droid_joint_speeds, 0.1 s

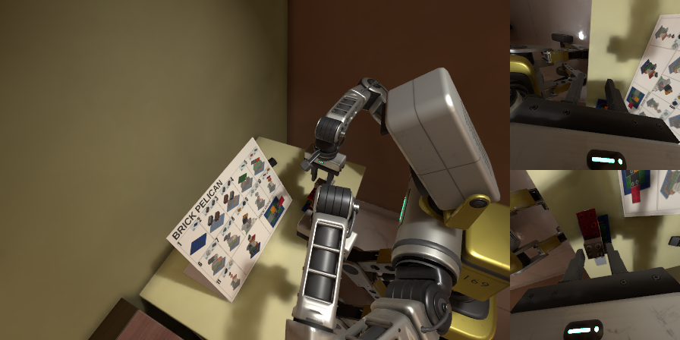R joints 105 31 -82 115 -71 98 3, 343 -75 171, 0 0 -100, 99 -12 0, 40. L joints 129 59 -86 132 -49 104 -18, 251 199 241, 0 0 -100, 99 -11 0, 39. Torso joints 247. Base. Camera 205 496 851, 38 -56 -73, -87 -49 -8

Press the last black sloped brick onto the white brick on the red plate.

[0.16, 0.05, 0.05, -0.40, 0.11, 0.21, 0.10, 0.64, 0.00, 0.00, 0.00, 0.00, 0.00, 0.00, 0.00, 0.64, 0.000, 0.000, 0.000, 0.00]
